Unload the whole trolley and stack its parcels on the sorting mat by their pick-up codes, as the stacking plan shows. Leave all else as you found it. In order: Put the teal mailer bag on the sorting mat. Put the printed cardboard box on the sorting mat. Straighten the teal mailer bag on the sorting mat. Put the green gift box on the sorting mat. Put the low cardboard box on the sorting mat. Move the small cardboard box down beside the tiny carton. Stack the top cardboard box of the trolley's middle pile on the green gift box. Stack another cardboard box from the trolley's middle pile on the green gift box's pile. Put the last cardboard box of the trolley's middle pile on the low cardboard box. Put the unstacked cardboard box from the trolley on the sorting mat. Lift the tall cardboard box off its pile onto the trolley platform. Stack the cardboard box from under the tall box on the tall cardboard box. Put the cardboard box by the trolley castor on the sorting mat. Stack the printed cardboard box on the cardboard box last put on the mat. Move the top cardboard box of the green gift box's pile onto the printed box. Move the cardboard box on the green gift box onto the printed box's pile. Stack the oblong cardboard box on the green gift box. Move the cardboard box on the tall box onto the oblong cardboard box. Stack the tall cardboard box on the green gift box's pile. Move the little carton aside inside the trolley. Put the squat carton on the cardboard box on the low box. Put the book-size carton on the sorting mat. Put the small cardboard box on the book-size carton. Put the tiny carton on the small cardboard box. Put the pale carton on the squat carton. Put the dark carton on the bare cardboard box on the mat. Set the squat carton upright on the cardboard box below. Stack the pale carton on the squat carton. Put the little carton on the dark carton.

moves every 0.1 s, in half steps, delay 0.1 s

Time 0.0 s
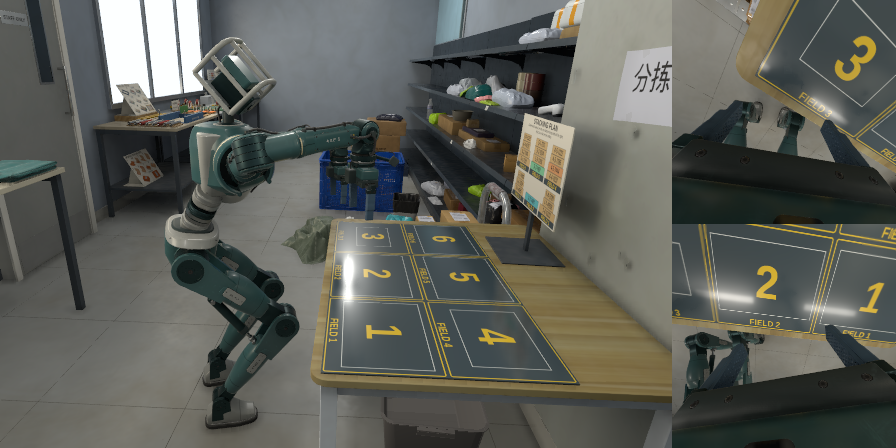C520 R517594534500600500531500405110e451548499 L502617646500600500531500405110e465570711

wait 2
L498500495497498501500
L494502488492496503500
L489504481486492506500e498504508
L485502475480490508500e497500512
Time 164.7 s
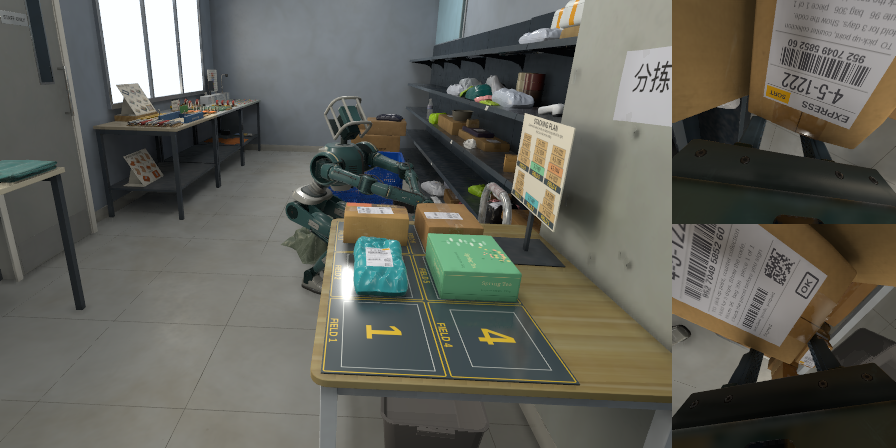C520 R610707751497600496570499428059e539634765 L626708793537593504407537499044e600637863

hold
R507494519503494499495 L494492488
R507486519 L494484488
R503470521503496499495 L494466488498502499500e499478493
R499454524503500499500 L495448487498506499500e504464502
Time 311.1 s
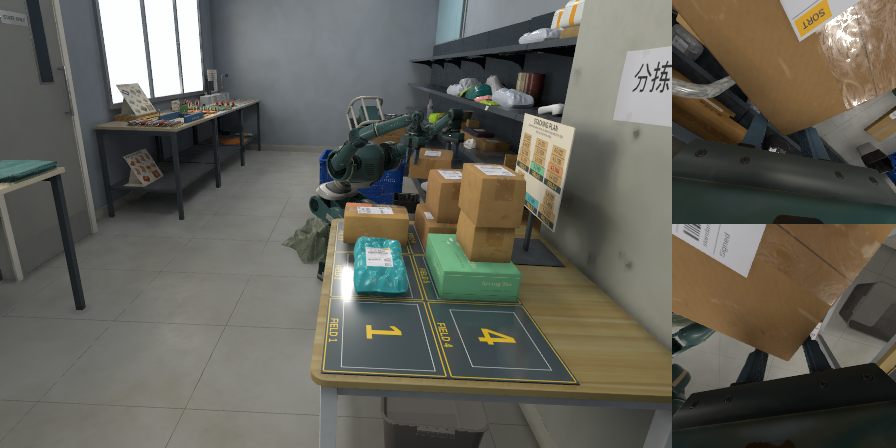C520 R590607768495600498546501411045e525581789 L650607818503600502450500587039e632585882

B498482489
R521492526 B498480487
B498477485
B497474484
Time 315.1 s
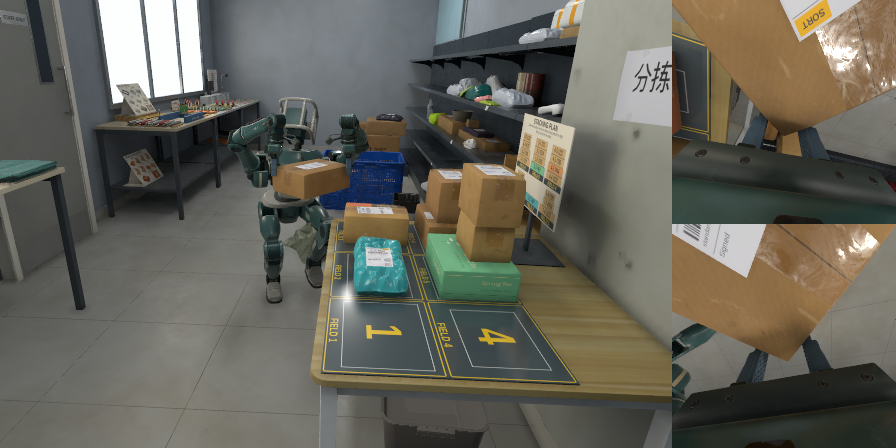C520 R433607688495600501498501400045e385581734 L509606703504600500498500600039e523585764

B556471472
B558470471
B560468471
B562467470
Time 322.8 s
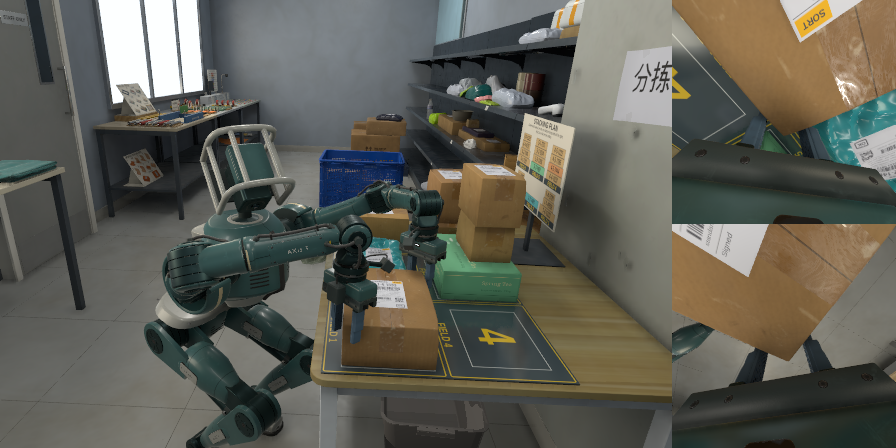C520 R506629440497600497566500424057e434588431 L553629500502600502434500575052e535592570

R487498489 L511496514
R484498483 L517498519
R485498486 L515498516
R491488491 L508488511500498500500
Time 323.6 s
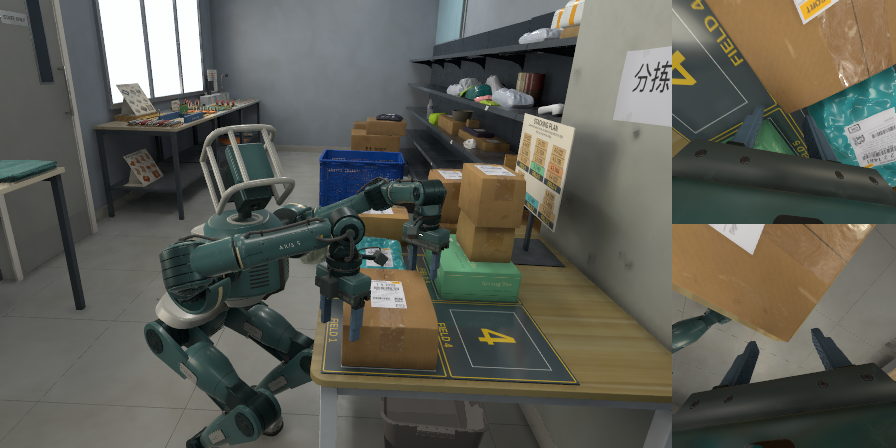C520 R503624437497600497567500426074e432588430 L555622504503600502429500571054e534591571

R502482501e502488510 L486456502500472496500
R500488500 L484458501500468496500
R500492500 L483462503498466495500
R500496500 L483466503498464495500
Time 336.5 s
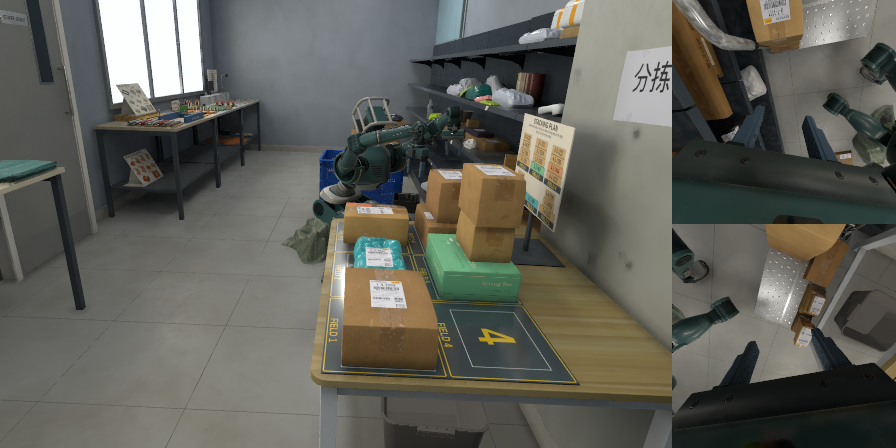C520 R595619759497600498549500413074e525585770 L653603816511599502410509543054e644577884

B527527459
B525525463
B522522467
B519518472
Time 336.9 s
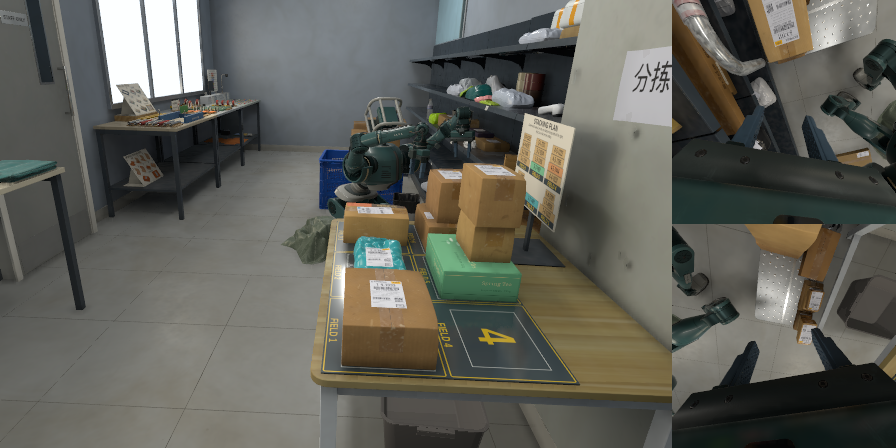C520 R596619753497600498537500407074e528585774 L662603801511599500417509556054e663577869

B516516476
B512513481
B509510486
B505506491
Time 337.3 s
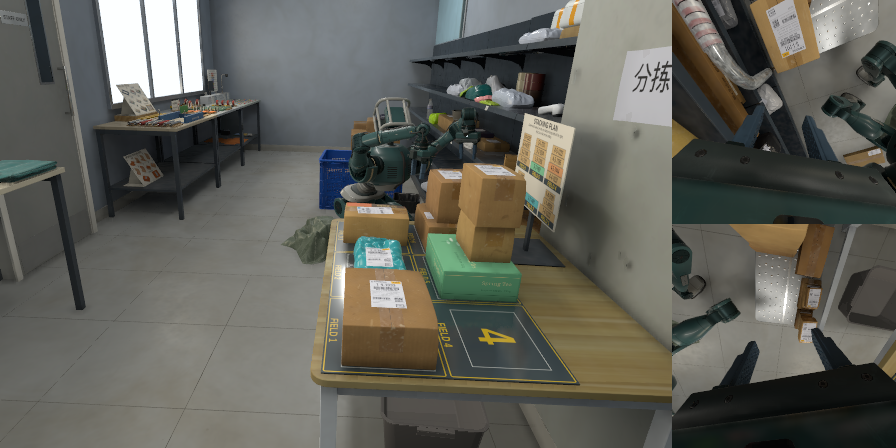C520 R596619750496600499531500405074e529585775 L665603794511599500421509561054e669577863

hold
hold
hold
hold
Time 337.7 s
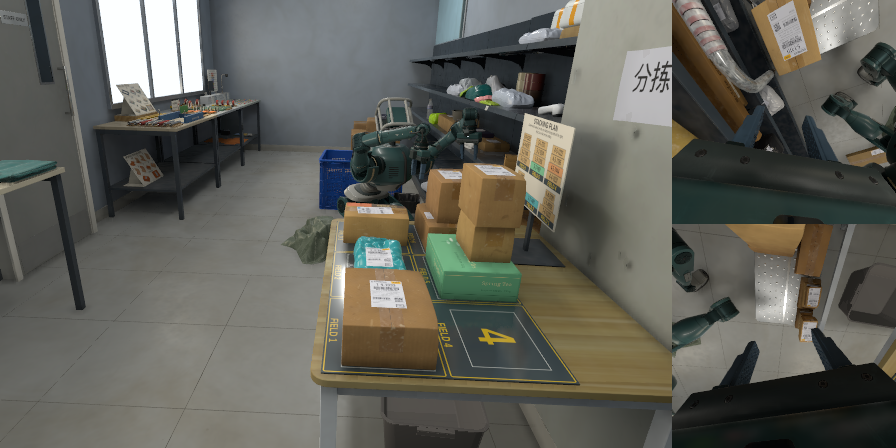C520 R596619750496600499529500404074e529585775 L665603792511599499422509562054e671577861

R510508498500496500500 L497512501500496500492
R520520494500494500500 L496528503498490499500
R536534491500490500500 L495548502499484497494
R547544489500486500500 L492562503499478497500
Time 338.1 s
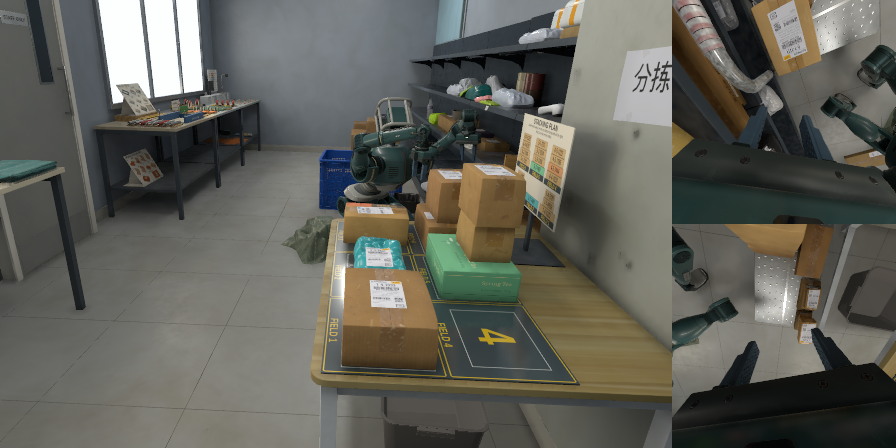C520 R599622749496600499532500405074e533587774 L665608792511599499419510558044e673578862

R558554486500482500500 L489574504497474496500e522510510
R565560485500478500500 L490582506497472496500e521510512
R567562486500478500500 L488586507496470498500e520514505
R568562484500478500500 L486588506496470498500e515516501
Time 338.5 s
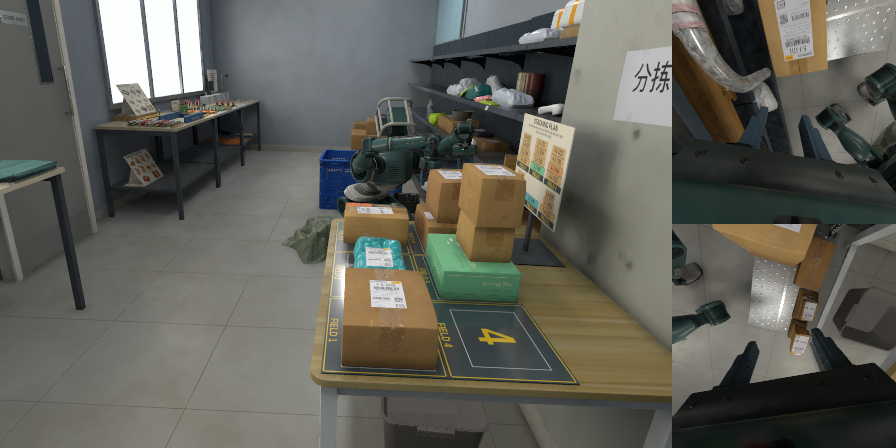C520 R610632746496600499544500410074e542590772 L663622793514599500411513543044e677580864

R568562484498478499500 L487588505497470496500
R565562485499480497500 L488584506497470496500
R561556485499482497500 L488580506497472496500
R553548486500484500500e557526510 L491566505496476498500e503512490
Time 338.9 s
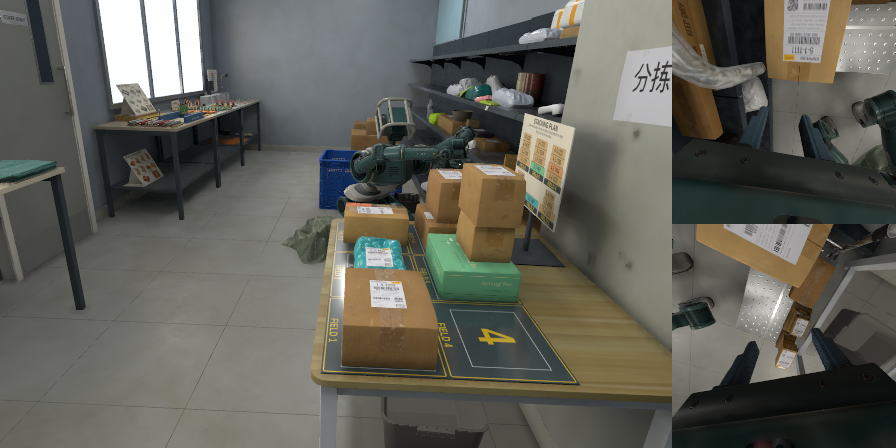C520 R625646743497600498558500419074e556598771 L660641795516599501403516521044e680584863

R540536490500488500500 L491550505498484499500e500508491
R528524493498492499500 L495534502500490500500e499506493
R513512495 L497518501500494500500e500504496
hold
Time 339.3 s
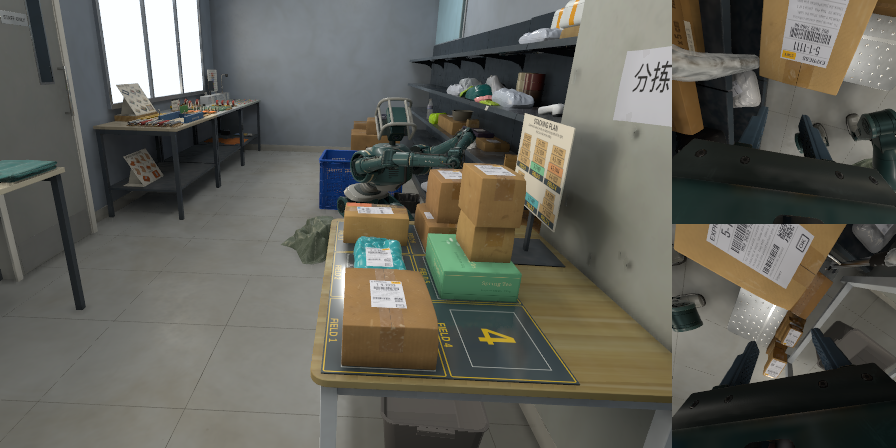C520 R634655741497600498566500425074e567604774 L658654795517598502402517507044e680586861

hold
hold
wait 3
L498500499
hold
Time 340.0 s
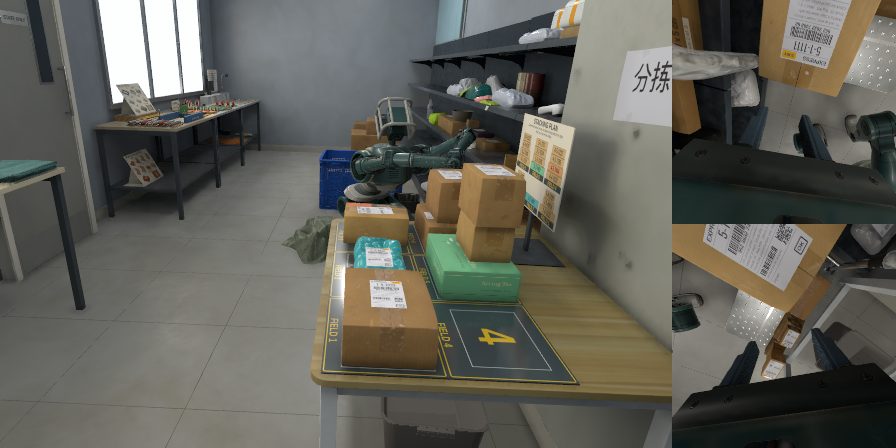C520 R634655741497600497566500425074e567603773 L658654796517598502402517506044e680586861

hold
hold
R506514501 L505514498
R513530502 L509530495
R519552502500498500500 L513552495
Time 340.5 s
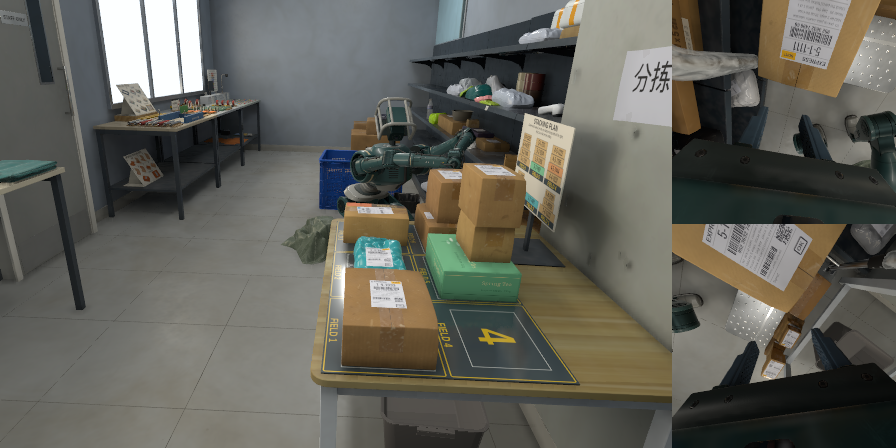C520 R634656741497600497566500424074e567604773 L658655795518598502402517506044e680587861

R521568503 L516568494
R519576502 L516578494e508532484
R515574501 L513574495e505528485
R509558500 L505558498
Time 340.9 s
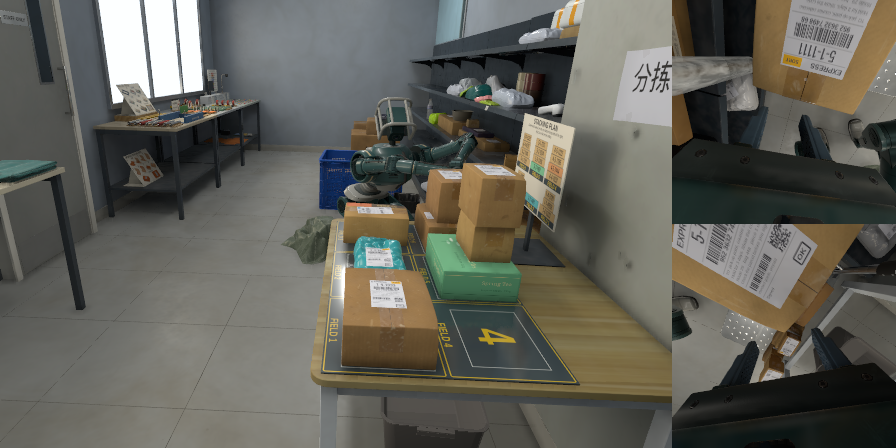C520 R639672741497600497566500425074e572613773 L662670794517598503402517506044e683595857

R504540502 L501540498
R506520510 L499520493
R514506518 L498506486
R516500521 L497500483
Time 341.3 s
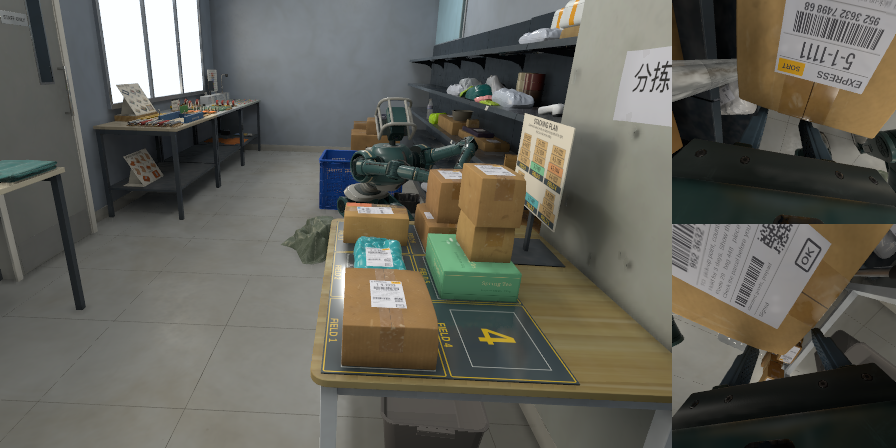C520 R641679743497600497566500425074e573616773 L662678793517598502402517506044e682598854

R515500519 L497498483
R514500518e510494507 L495500482
R516500521e512494508 L496500480498500499500
Re508496506 L495500482
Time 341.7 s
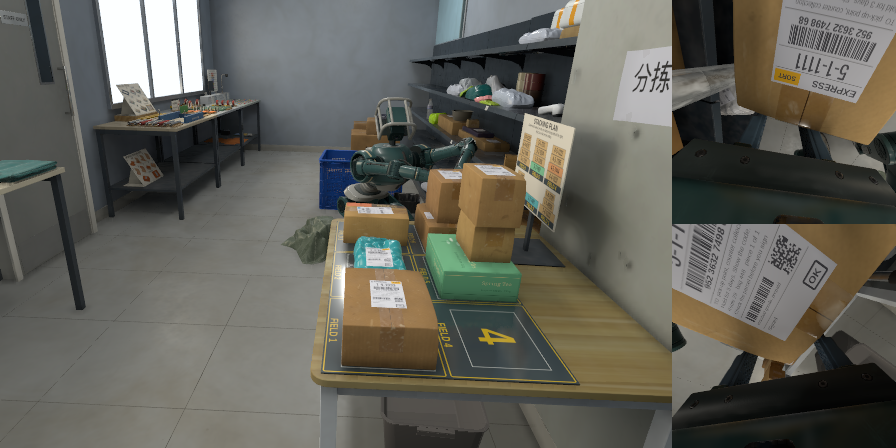C520 R642679745497600496565499424076e574616774 L662678791518598504402517506044e681599853

R514500522504496500497
hold
R512500521503494499500
hold
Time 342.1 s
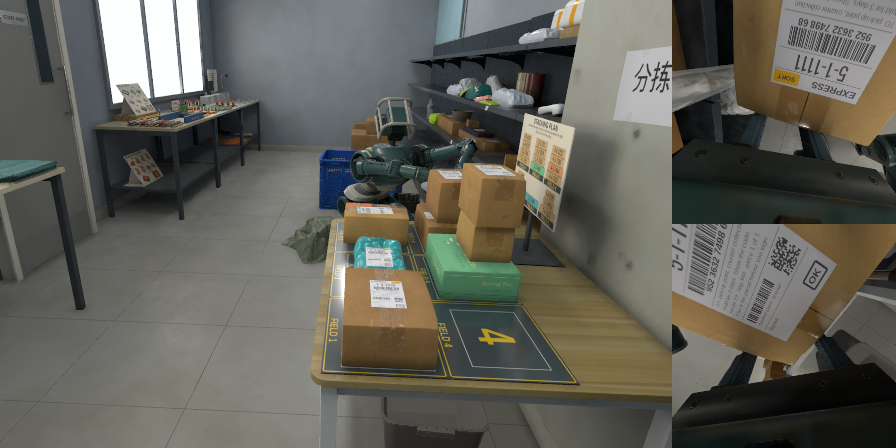C520 R643679745497600496564499423077e575616775 L662678790518598504402518505044e681599853

hold
R512496521503494499504 L494494486
R512492521 L494490486
R512486521 L494484486
R512480521 L494480486
R512480521 L494478486
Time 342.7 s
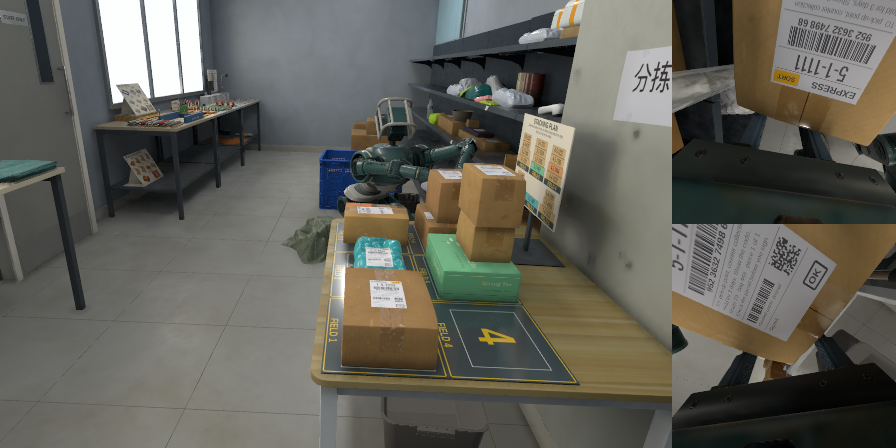C520 R643678745496600496564499423077e575615775 L662677790518598504402518505044e681598853

R512486521 L494482486
R512490521 L494486486
L494488486
hold
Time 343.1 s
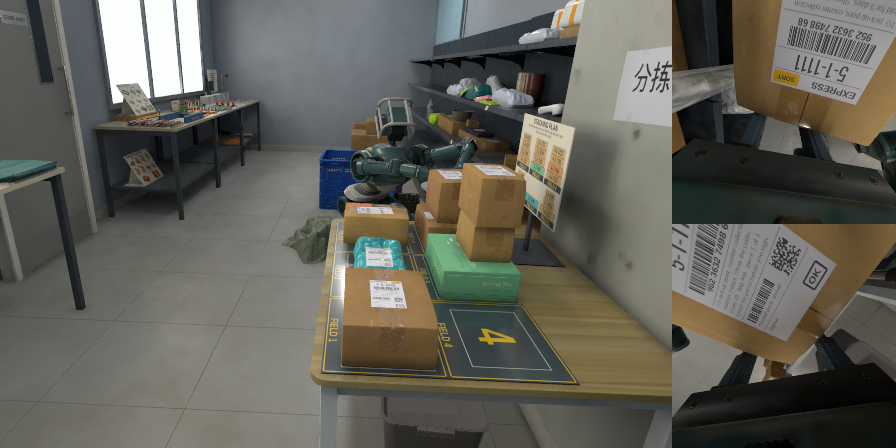C520 R643676745496600496564499423077e575614775 L662676790517598504402517505044e681598853

hold
R514484522 L494480486
R513472524 L492468485
R513462524 L492456485
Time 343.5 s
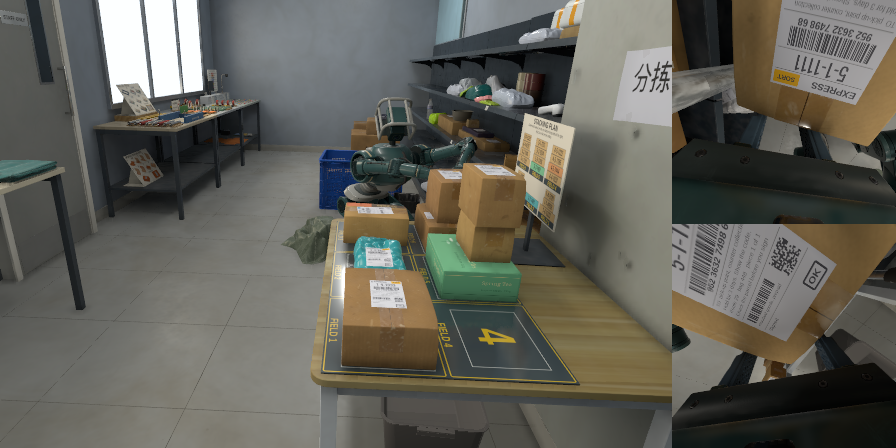C520 R643675745496600496564499423077e575614775 L662674790518598504402517505045e681598853

R513458524 L493452483e488478503
R513460524 L493456483e488478503
R513468524 L492464485
R515480525 L492474485
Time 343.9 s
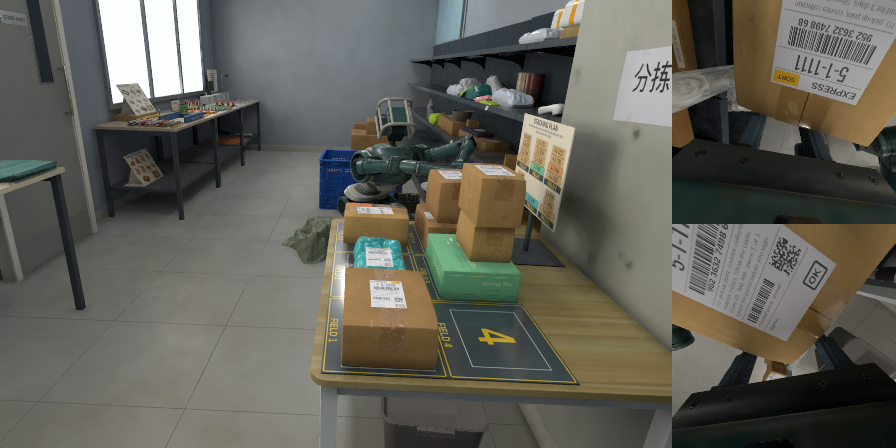C520 R643668745496600496564500423077e575611776 L662667790518598504402517505045e680594855

R515488525
L492490485
hold
R513496524 B500500499
B500500493
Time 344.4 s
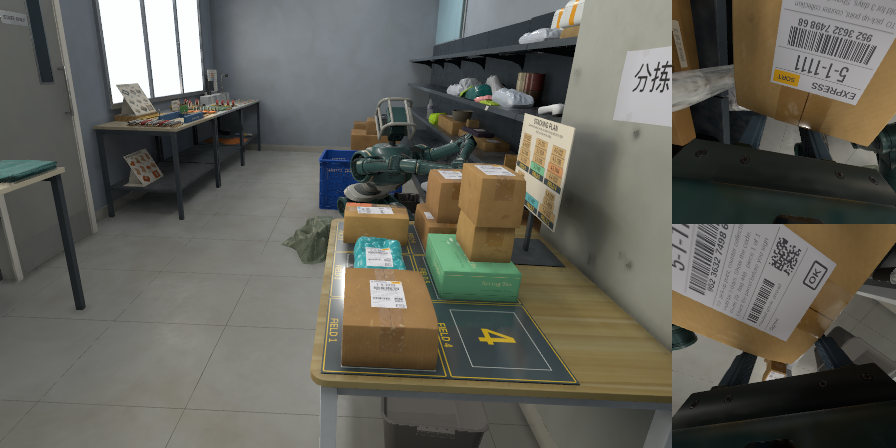C520 R643666745496600496564499423077e575610776 L662665790518598504402517505045e680593855

B500500480
B500500465
B500500452
B500500442
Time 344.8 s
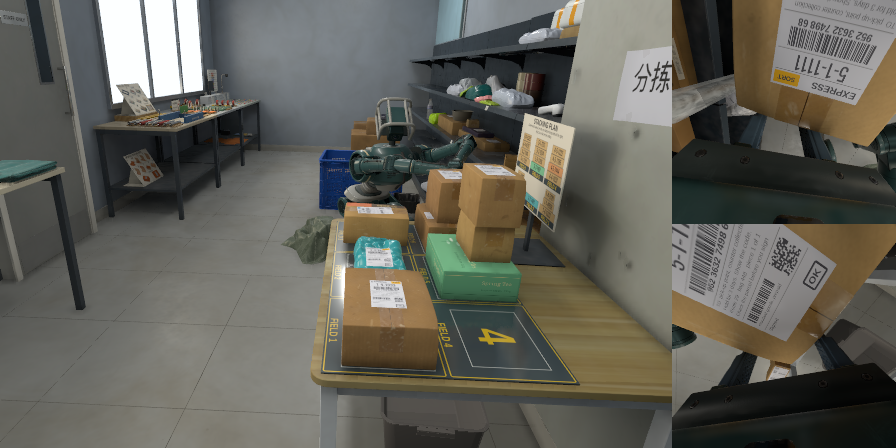C520 R632666740496600497558499419077e569610776 L655666784518598503402517513045e679593849

B500500434
B500500429
B500500427
B500500429
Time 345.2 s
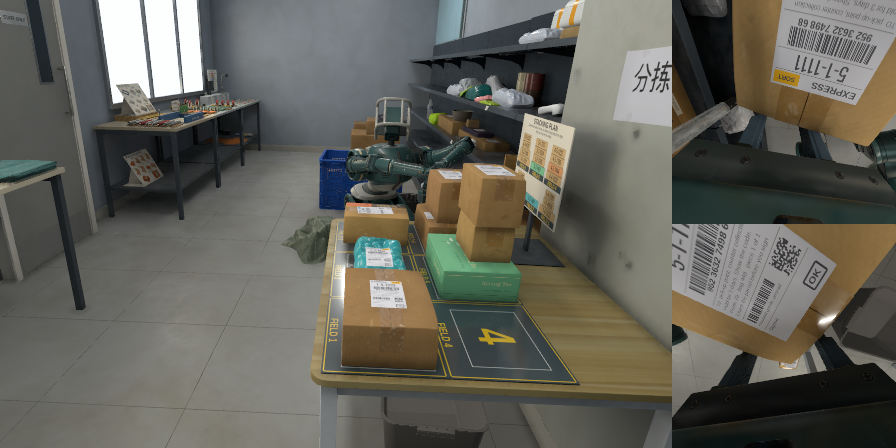C520 R598666731495600498538499407077e543610781 L630666768518598499408518535045e667593825

B500500433
B500500441
B500500451
B500500463
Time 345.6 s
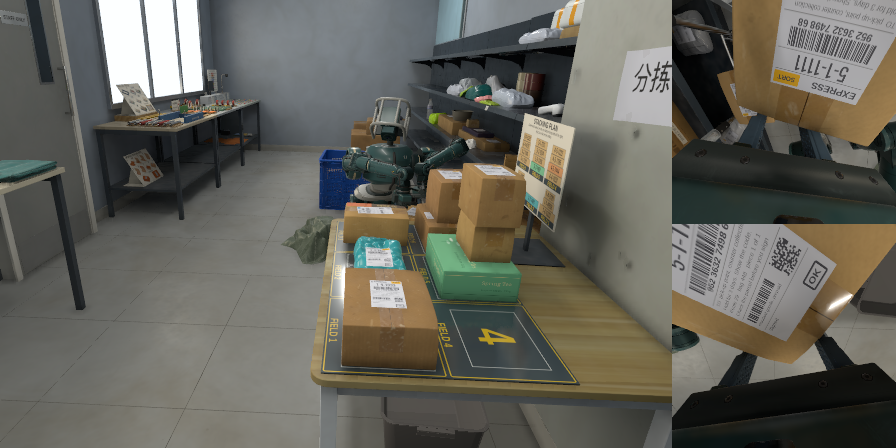C520 R570666729495600498520499402077e525610789 L608666760518598496416518551045e655593809

B500500476
hold
hold
hold
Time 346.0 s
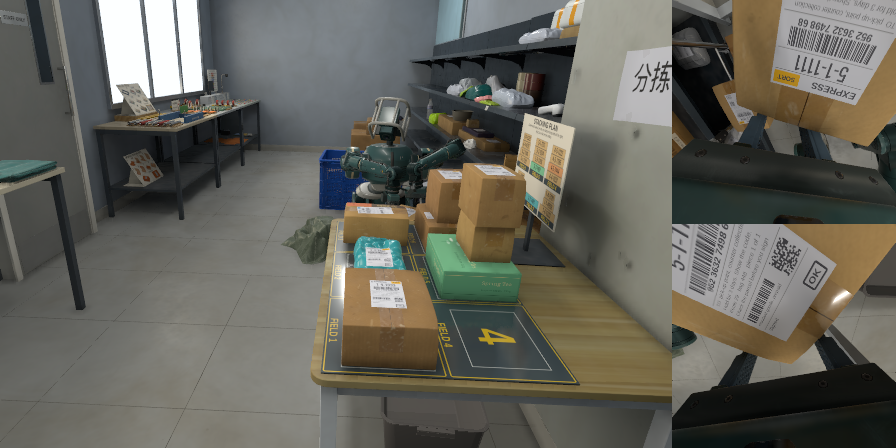C520 R563666730495600499516499401077e521610791 L603666759517598495418517555045e652593805

hold
hold
R518506522502498496500 L483500494496508503500
R509516533502504496500 L479512499496512503500
R498532546502510496500 L474526503496518503500
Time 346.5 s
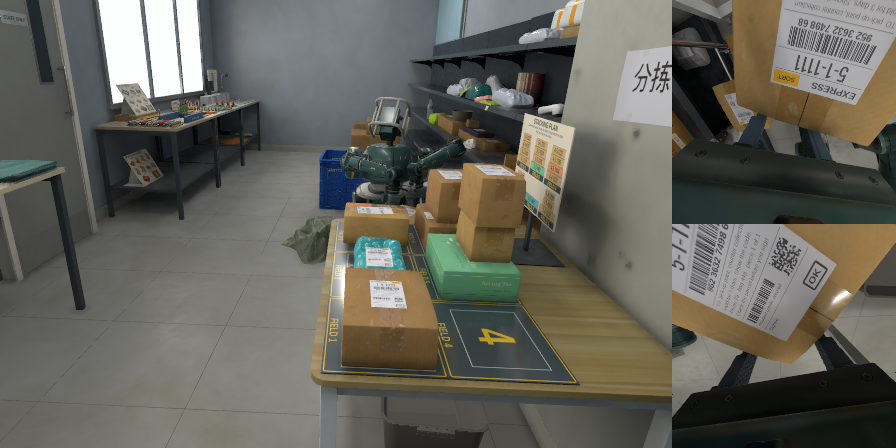C520 R563668731495600499514500401077e517610791 L603667759517598494419517557045e652594805

R491540556501516498500 L471536506496524503500
R486552566501522498500 L467548509496530503500
R481560571502524496500 L463554509496534503500e482520487
R480564575502526496500e441506512 L459558511498534504500
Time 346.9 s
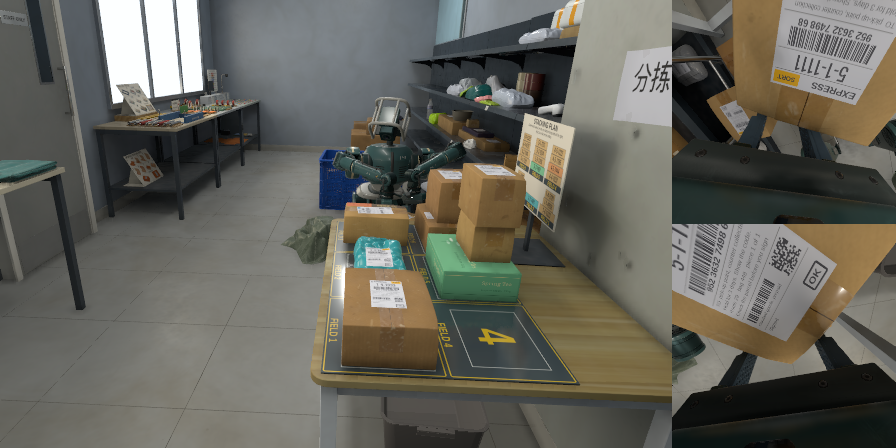C520 R556679741495600499497499400077e502611793 L600678762516598491430518570045e651599803

R481562573502526496500e449504513 L456558512498534504500
R483558572501526498500 L456558512498534504500
R483562572502526496500 L454558513498534504500
R484562570502526496500 L452560512498536504500
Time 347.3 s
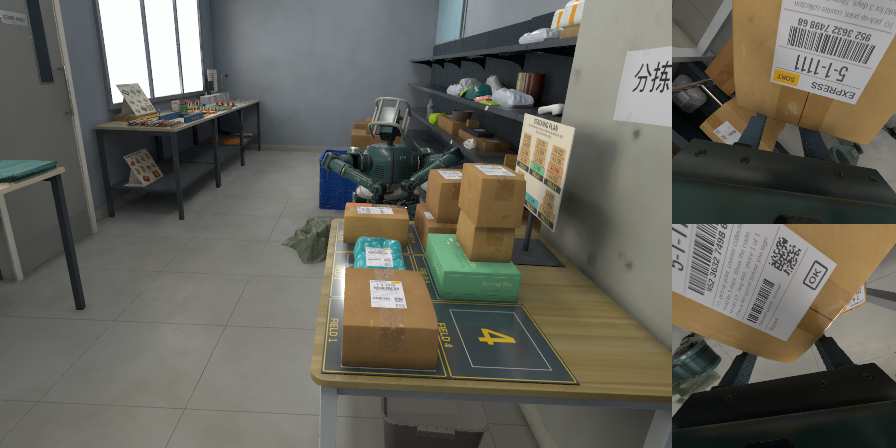C520 R547693755495600500473499404077e490614796 L595693765514598488448517584045e648606800

R486560566501526498500 L450558511498536504500
R488560567499528497500e475514510 L449560513498536504500e464532487
R488560565499528497500e478512509 L448560515498534504500
R490558562499526497500e481524507 L446560516498534504500
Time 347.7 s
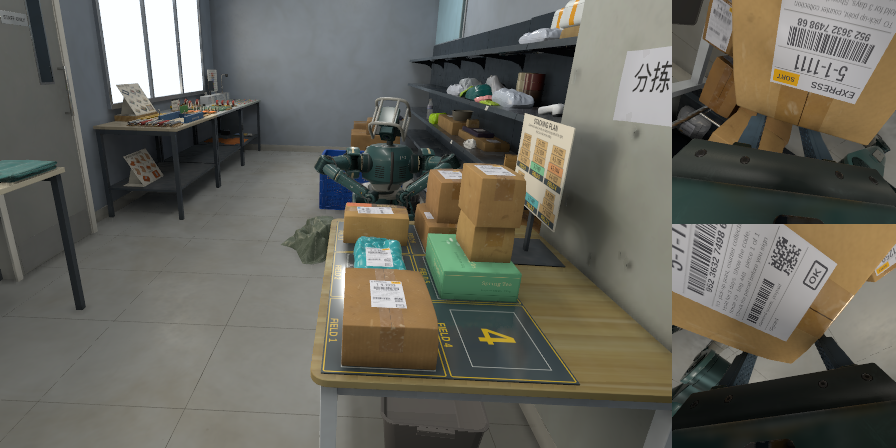C520 R540708769495600502451499413077e483618799 L589707767511598485470517594045e642614797

R491560560500526496500e472546511 L444560515498536504500
R493560556500526496500e472550513 L443560517500534504500
R497560552499524497500 L445562518500532504500
R503560539497520496500e492552507 L450562516498528504500e473562496
